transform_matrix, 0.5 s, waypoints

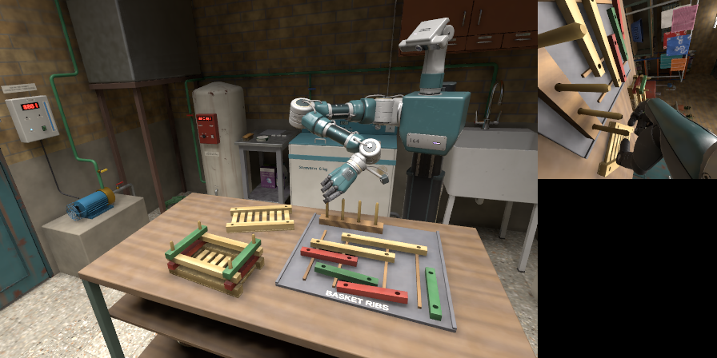R 473 -204 967, 13 -67 -73, 98 19 1, 13, tips 17 27 107, 18 67 108, 6 43 74, -10 40 67, -21 39 59. Base. Camera 1298 237 1427, -71 -60 -38, -62 78 -6
matrix: -0.134 0.982 0.132 0.473 0.721 0.188 -0.667 -0.204 -0.680 0.006 -0.733 0.967; gripper: 0.013; thumb: 0.017 0.027 0.107; index: 0.018 0.067 0.108; middle: 0.006 0.043 0.074; ring: -0.010 0.040 0.067; little: -0.021 0.039 0.059
base: 0.000 0.000 0.000

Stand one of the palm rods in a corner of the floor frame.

matrix: -0.134 0.982 0.133 0.474 0.722 0.189 -0.665 -0.206 -0.679 0.007 -0.734 0.959; gripper: 0.006; thumb: 0.017 0.032 0.106; index: 0.018 0.062 0.108; ring: -0.010 0.041 0.066
